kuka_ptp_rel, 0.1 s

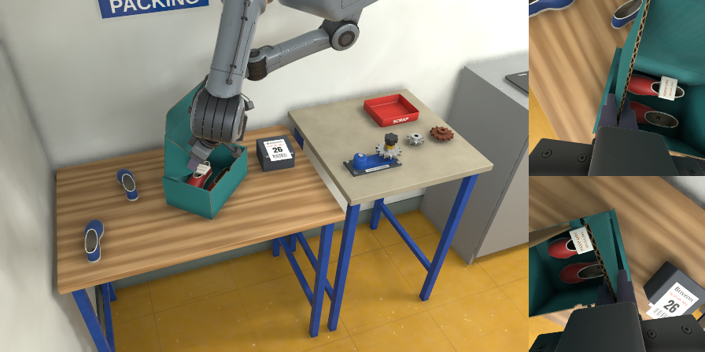R joints 9 -1 -60 76 -1 -74 49, 324 97 202, 16 4 -99, 22 -98 -1, 6. L joints -27 44 -43 107 30 -47 56, 252 304 196, 46 17 -87, 37 -93 2, 6. Torso joints 763. Base. Camera -623 979 1083, 50 -57 -65, -75 -66 0

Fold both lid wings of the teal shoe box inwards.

R: PTP_REL {A1 1.41, A2 2.36, A3 -6.05, A4 0.42, A5 4.50, A6 3.75, A7 1.31}
R: GRIP(0.1)
L: PTP_REL {A1 -0.03, A2 -2.33, A3 -2.26, A4 -3.97, A5 5.79, A6 5.95, A7 -2.70}
L: GRIP(0.2)
